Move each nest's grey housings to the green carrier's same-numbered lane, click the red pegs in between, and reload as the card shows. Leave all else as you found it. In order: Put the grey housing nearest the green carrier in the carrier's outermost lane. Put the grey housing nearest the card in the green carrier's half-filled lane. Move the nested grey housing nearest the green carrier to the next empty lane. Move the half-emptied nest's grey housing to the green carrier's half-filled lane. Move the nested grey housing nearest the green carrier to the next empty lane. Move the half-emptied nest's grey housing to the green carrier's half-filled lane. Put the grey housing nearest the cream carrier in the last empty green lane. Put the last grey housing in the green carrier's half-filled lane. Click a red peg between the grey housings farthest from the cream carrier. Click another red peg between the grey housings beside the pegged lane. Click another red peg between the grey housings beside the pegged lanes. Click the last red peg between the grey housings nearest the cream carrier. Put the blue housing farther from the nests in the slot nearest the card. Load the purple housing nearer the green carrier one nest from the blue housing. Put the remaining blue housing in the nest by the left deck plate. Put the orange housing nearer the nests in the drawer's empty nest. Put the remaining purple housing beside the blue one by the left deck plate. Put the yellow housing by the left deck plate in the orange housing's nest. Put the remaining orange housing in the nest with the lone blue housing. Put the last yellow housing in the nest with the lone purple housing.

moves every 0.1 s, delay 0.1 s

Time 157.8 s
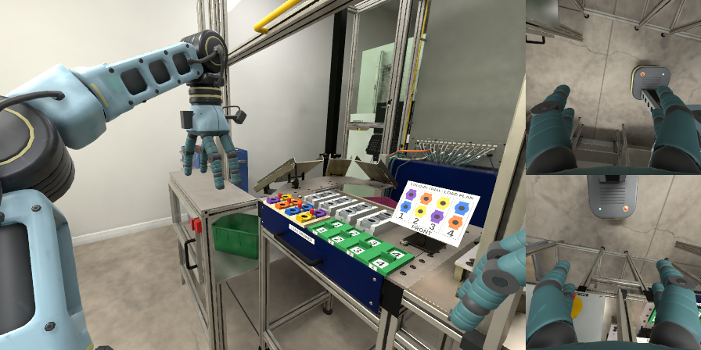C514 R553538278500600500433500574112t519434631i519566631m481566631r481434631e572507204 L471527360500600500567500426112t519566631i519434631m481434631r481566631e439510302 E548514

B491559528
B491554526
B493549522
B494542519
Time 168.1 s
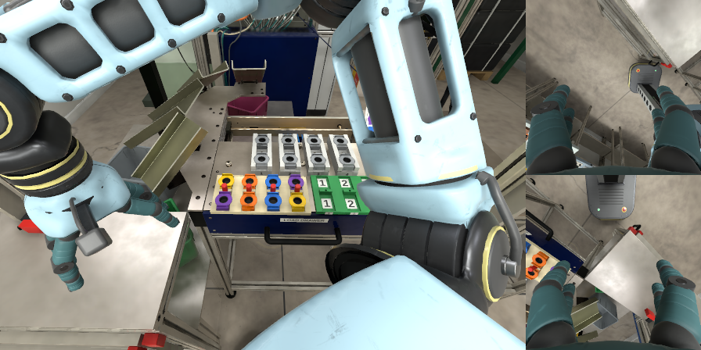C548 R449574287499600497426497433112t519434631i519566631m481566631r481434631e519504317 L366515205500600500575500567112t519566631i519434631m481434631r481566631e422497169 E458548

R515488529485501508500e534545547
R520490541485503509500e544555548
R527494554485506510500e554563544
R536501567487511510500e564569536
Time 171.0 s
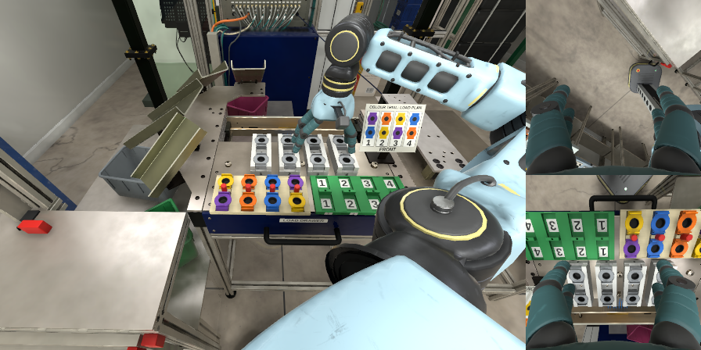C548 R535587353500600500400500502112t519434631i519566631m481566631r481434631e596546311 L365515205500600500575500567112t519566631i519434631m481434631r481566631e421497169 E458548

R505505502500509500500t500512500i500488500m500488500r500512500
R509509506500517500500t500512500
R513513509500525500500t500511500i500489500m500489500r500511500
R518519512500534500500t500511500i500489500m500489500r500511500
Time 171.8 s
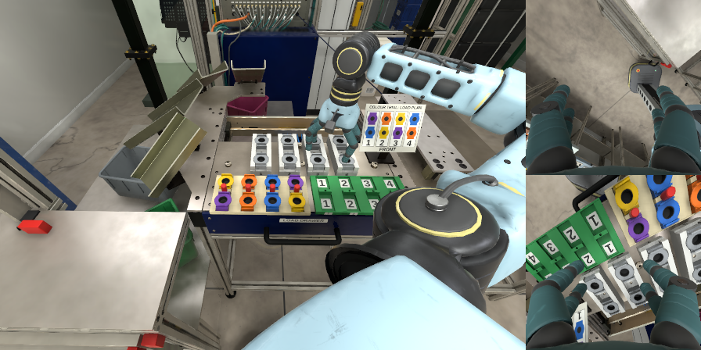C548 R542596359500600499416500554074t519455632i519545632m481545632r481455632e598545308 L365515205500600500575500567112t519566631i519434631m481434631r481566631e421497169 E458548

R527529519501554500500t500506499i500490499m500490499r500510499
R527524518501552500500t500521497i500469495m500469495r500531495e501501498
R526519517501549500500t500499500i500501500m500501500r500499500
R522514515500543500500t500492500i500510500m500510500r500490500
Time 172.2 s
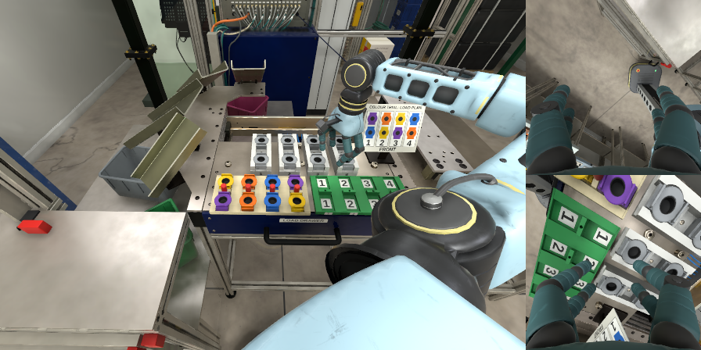C548 R550605365500600500458500591044t519468630i519528630m481528630r481472630e599544306 L365515205500600500575500567112t519566631i519434631m481434631r481566631e421497169 E458548

R519512512500537500500
R514511509500527499500
R510510506501519499500
R506508503501511499500
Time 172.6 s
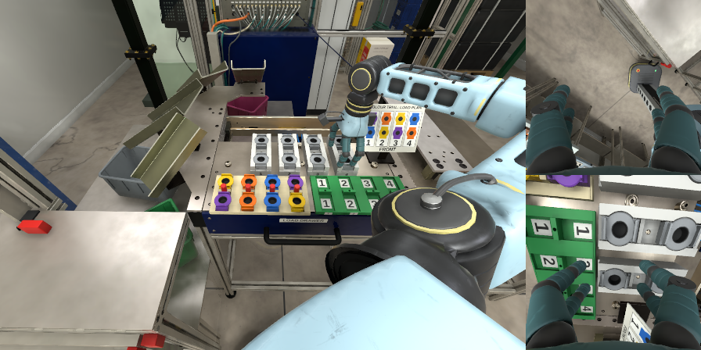C548 R556609369500600499496501600071t519456631i519543631m481543631r481457631e599544307 L365515205500600500575500567112t519566631i519434631m481434631r481566631e421497169 E458548

hold
hold
hold
hold
R500508499t500506500i500494500m500494500r500506500
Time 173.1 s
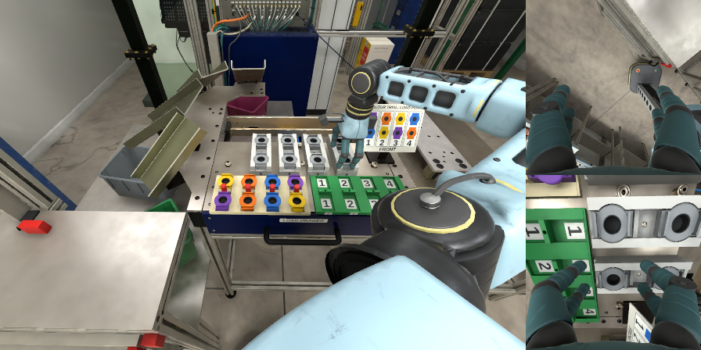C548 R557611370500600500503500600071t519456631i519544631m481544631r481456631e598544307 L365515205500600500575500567112t519566631i519434631m481434631r481566631e421497169 E458548

R499515499t500512500i500488500m500488500r500512500
R499515499500501500500t500512500i500488500m500488500r500512500
Rt500512500i500488500m500488500r500512500
Rt500512500i500488500m500488500r500512500
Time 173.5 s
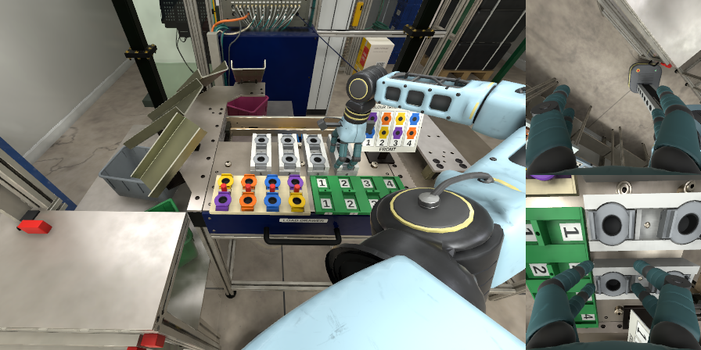C548 R557614370500600500503500600050t519468631i519533631m481533631r481467631e598544307 L365515205500600500575500567112t519566631i519434631m481434631r481566631e421497169 E458548

Rt500508500
Rt500500499i500497499m500496499r500505499
Rt500500499i500495498m500491497r500509497
Rt500501499i500495498m500489497r500511497
Rt500508498i500489497m500483496r500516496
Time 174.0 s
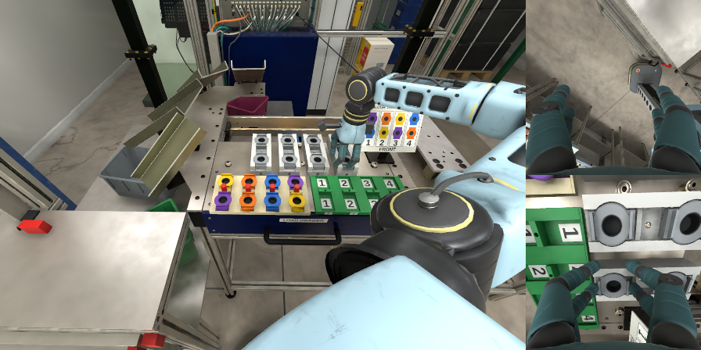C548 R557615370501600500504500600033t519475631i519524631m481530632r481471632e598544308 L365515205500600500575500567112t519566631i519434631m481434631r481566631e421497169 E458548

Rt500508498i500490497m500482496r500517496
Rt500507499i500491498m500481496r500519496
R500494499t500504499i500494498m500480495r500520495
R500486499i500497499
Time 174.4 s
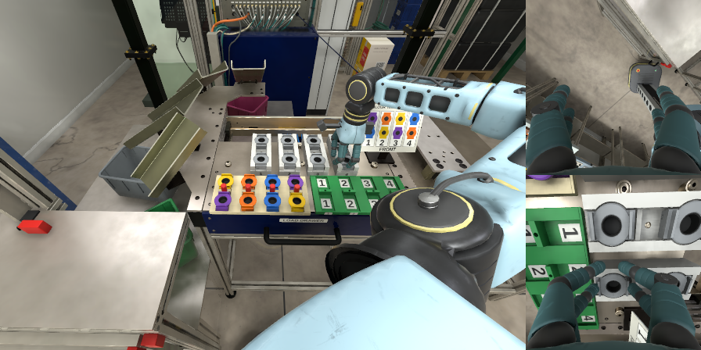C548 R557615370501600500504500600014t519483628i519513628m481528631r481472631e598544308 L365515205500600500575500567112t519566631i519434631m481434631r481566631e421497169 E458548

R501475499
R501468498
R504472494
R508480489
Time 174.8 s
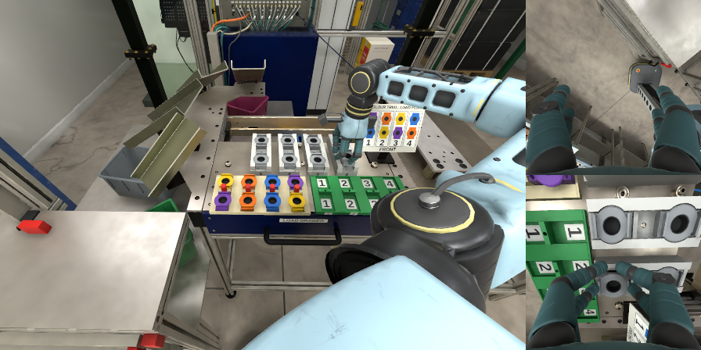C548 R557609370500600500503500600009t519485628i519510627m481528631r481472631e598544307 L365515205500600500575500567112t519566631i519434631m481434631r481566631e421497169 E458548

R516490481
R523495473
R531498463500499500500e515488456
R538499455e515488446
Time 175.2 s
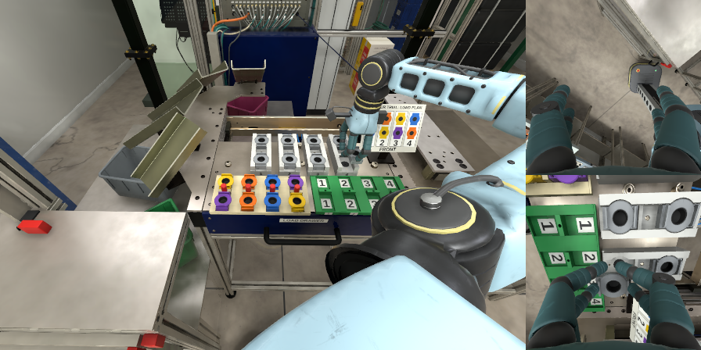C548 R561604366500600500504500600009t519485628i519510627m481528631r481472631e601541301 L365515205500600500575500567112t519566631i519434631m481434631r481566631e421497169 E458548

R543499449e514489436
R545500445e509490433
R545500445e505493431
R543501448e500496436
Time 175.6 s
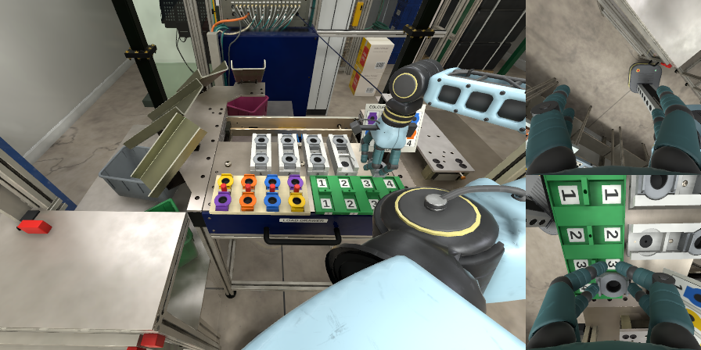C548 R573604352500600501503499600009t519485628i519510627m481528631r481472631e605538283 L365515205500600500575500567112t519566631i519434631m481434631r481566631e421497169 E458548

R534507459499499500500e501513448
R523512472e504542465
R512511485e505548481
R505508494499500500500e504538491
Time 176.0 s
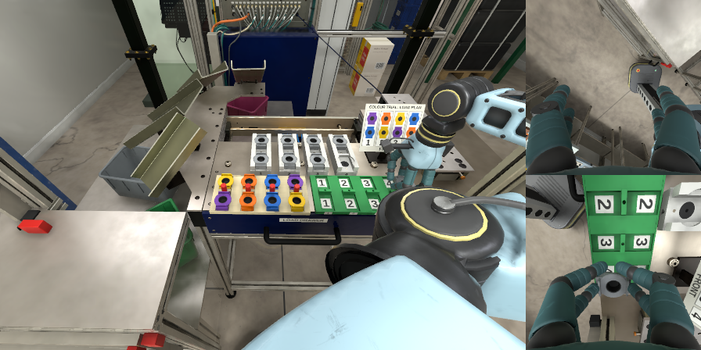C548 R584606338500600501502499600009t519485628i519510627m481528631r481472631e606540265 L365515205500600500575500567112t519566631i519434631m481434631r481566631e421497170 E458548

hold
hold
hold
hold
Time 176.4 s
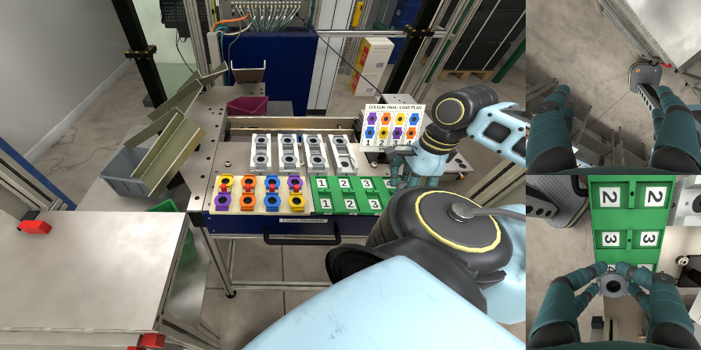C548 R585608336500600501502499600009t519485628i519510627m481528631r481472631e606550263 L365515205500600500575500567112t519566631i519434631m481434631r481566631e421497169 E458548

hold
hold
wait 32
R499499502 B499501499
R497499506 B496502498
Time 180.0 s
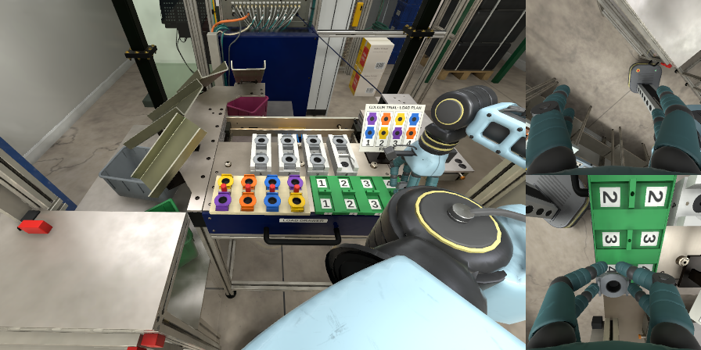C548 R585608336500600500502500600009t519485628i519510627m481528631r481472631e607550263 L365515205500600500575500567112t519566631i519434631m481434631r481566631e421497169 E458548

R494499510500499500500 B493504496
R493499513 B491505495
R492499513500498500500 B491505495
R493499512 B493503496
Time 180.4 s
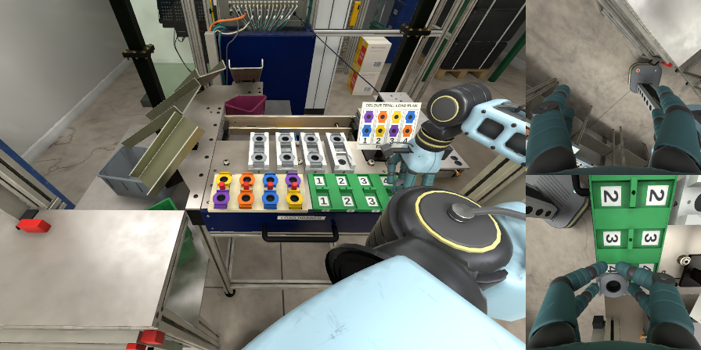C548 R584608339500600500502500600009t519485628i519510627m481528631r481472631e607550266 L365515205500600500575500567112t519566631i519434631m481434631r481566631e421497169 E458548

B496502498
R497501506
hold
hold
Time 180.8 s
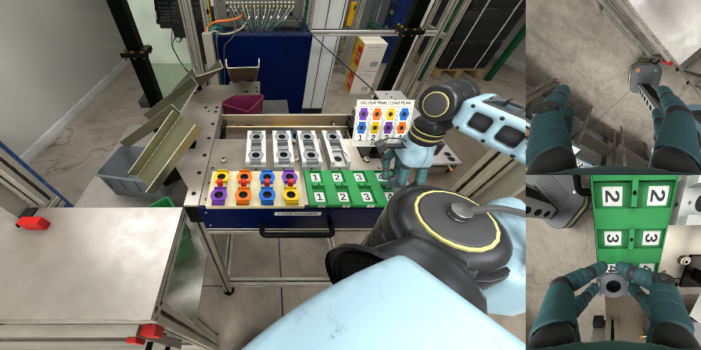C548 R582608342500600500500500600009t519485628i519510627m481528631r481472631e607550271 L365515205500600500575500567112t519566631i519434631m481434631r481566631e421497170 E458548

hold
hold
hold
hold
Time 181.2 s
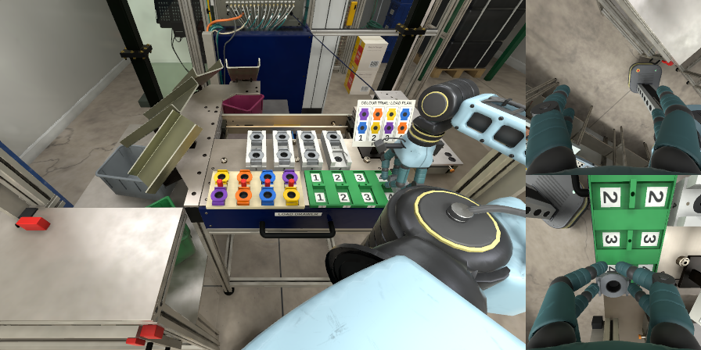C548 R582608342500600500500500600009t519485628i519510627m481528631r481472631e607550270 L365515205500600500575500567112t519566631i519434631m481434631r481566631e421497169 E458548

R500501499
R501505498e500497498
R503510497e499491498
R504512496e499489497
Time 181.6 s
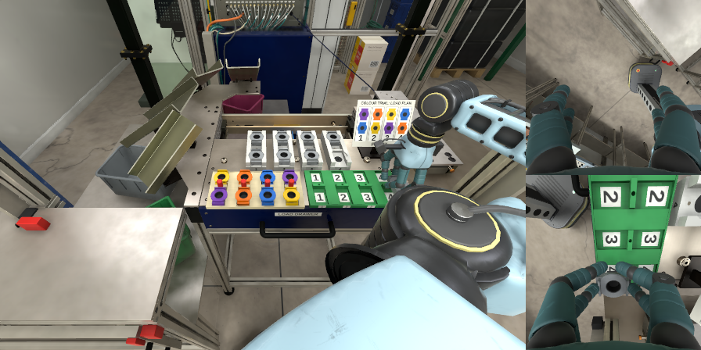C548 R582608342500600500500500600009t519485628i519510627m481528631r481472631e607550270 L365515205500600500575500567112t519566631i519434631m481434631r481566631e421497169 E458548

R503509497
R502505498
hold
hold
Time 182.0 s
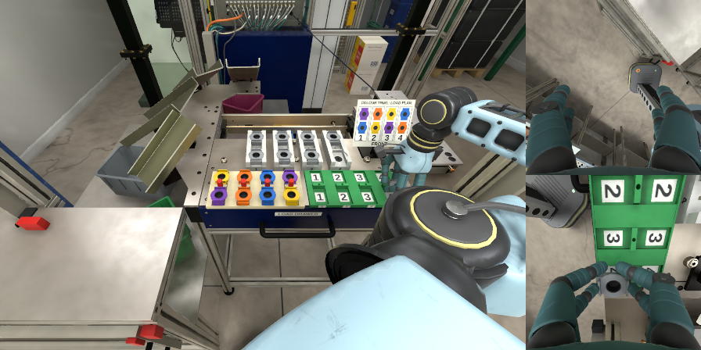C548 R583611341500600500500500600009t519485628i519510627m481528631r481472631e607547270 L365515205500600500575500567112t519566631i519434631m481434631r481566631e421497170 E458548

hold
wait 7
R499507500500501500500
R499514499500502500500
R499518499
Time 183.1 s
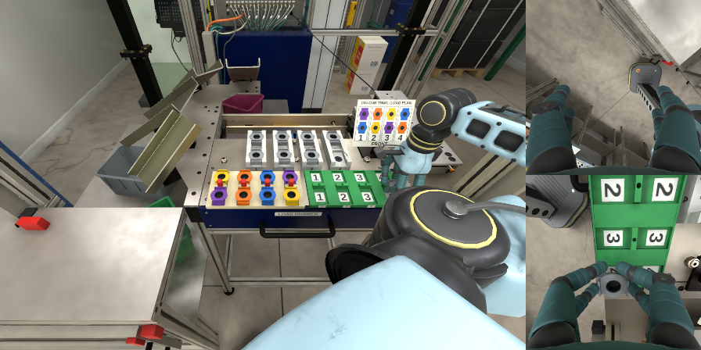C548 R583613341500600500501500600009t519485628i519510627m481528631r481472631e607547270 L365515205500600500575500567112t519566631i519434631m481434631r481566631e421497170 E458548

R500516500
hold
R500505500
hold
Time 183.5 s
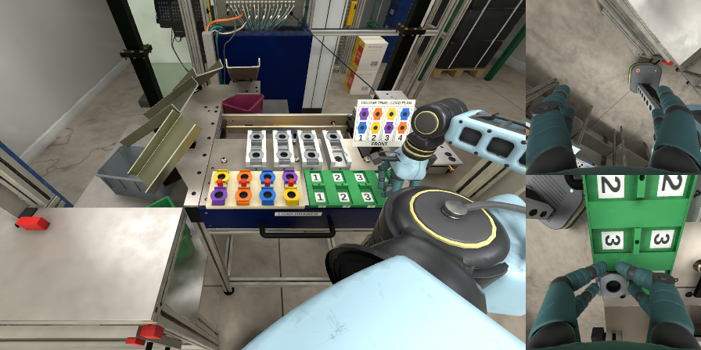C548 R583617341500600500502500600009t519485628i519510627m481528631r481472631e607547271 L365515205500600500575500567112t519566631i519434631m481434631r481566631e421497169 E458548

hold
hold
hold
hold
hold
R500500500
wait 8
Rt500497501i500504501m500484496r500516496
Rt500490503i500513504m500494499r500506499
Rt500484503i500520504m500503500r500497500
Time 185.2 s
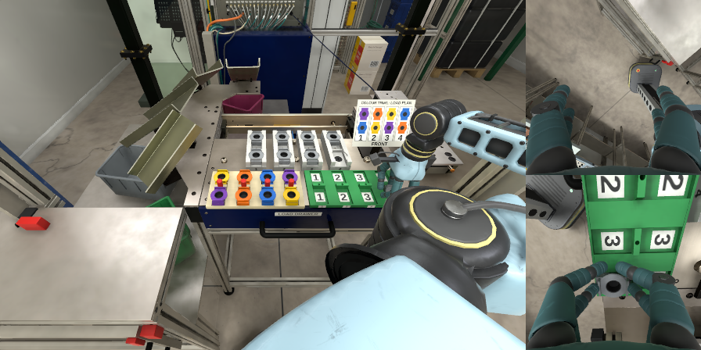C548 R583618342500600500502500600010t519485628i519511627m481528631r481472631e607547271 L365515205500600500575500567112t519566631i519434631m481434631r481566631e421497169 E458548

Rt500486502i500518503m500504500r500496500
Rm500504500r500496500
hold
Rm500501500r500499500
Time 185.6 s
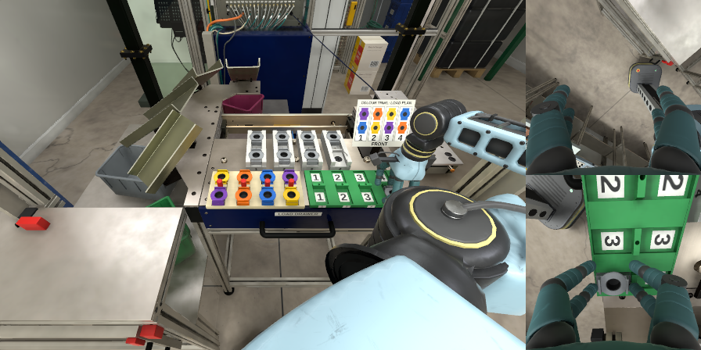C548 R583618342500600500502500600045t519469631i519530631m481532631r481468631e607547271 L365515205500600500575500567112t519566631i519434631m481434631r481566631e421497169 E458548

hold
hold
R500492500t500490500i500510500m500509500r500491500
R500483500t500488500i500512500m500511500r500489500
R500473499m500510500r500490500
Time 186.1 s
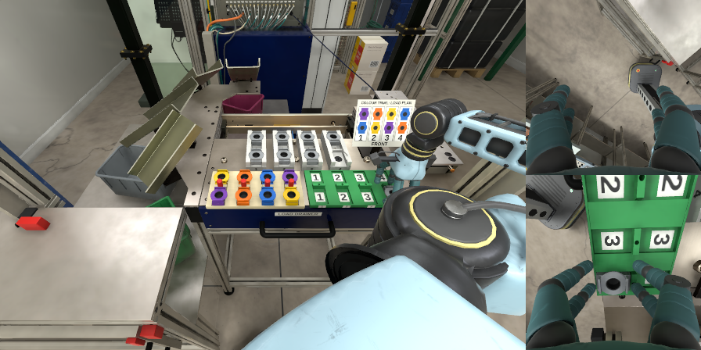C548 R583617342500600500502500600057t519463631i519536631m481536631r481464631e607547271 L365515205500600500575500567112t519566631i519434631m481434631r481566631e421497169 E458548

R499469500
R496474502
R491483506e501501507
R482492512
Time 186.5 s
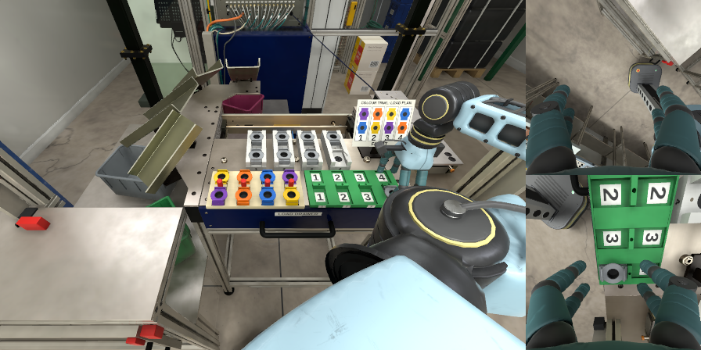C548 R583609342500600500502500600071t519456631i519543631m481543631r481457631e607545270 L365515205500600500575500567112t519566631i519434631m481434631r481566631e421497170 E458548

R475497518
R466499527
R460499535
R457499542
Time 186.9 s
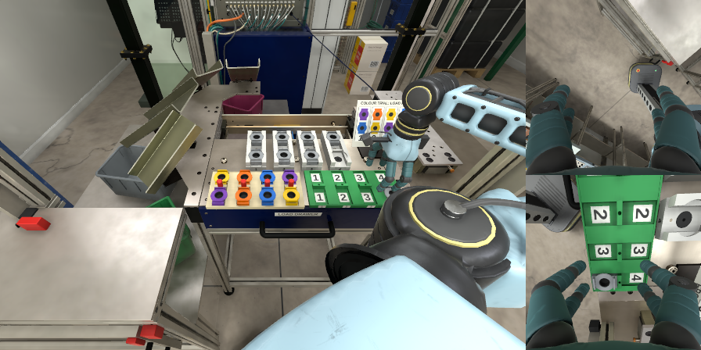C548 R575607348500600500502500600071t519456631i519543631m481544631r481456631e607546277 L365515205500600500575500567112t519566631i519434631m481434631r481566631e421497169 E458548

R457500548501499500500e486509562
R460500553
R465500557
R470499560501499501500
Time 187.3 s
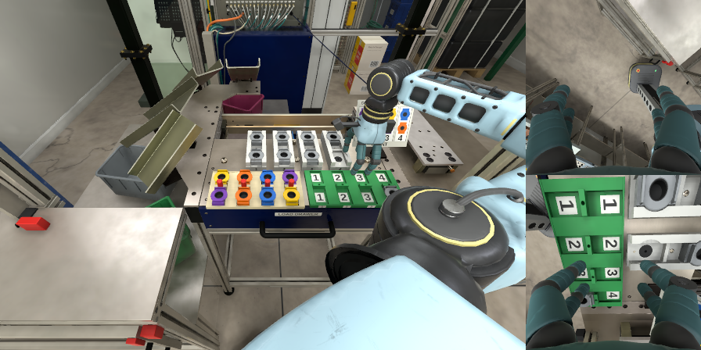C548 R563607361501600499502501600071t519456631i519543631m481544631r481456631e604548296 L365515205500600500575500567112t519566631i519434631m481434631r481566631e421497169 E458548

R476499562
R482500562
R487500560
R493503552
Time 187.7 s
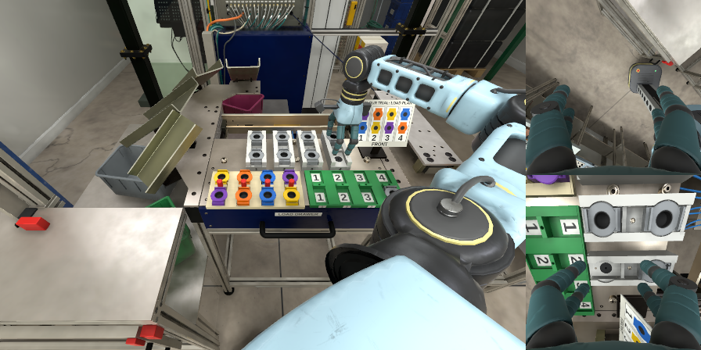C548 R555607382500600499501501600071t519456631i519543631m481544631r481456631e594551314 L365515205500600500575500567112t519566631i519434631m481434631r481566631e421497169 E458548

R496506544
R499509533
R501510523
R502508513
